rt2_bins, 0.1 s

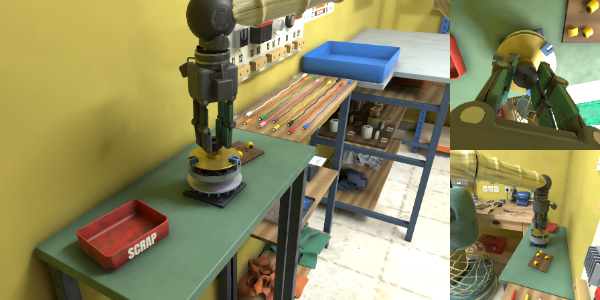R 746 -195 974, 1 0 -100, -64 -77 -1, 31. Camera 473 424 1294, 33 -83 -46, -93 -37 -1

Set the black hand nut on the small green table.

0 128 128 129 128 126 171 254
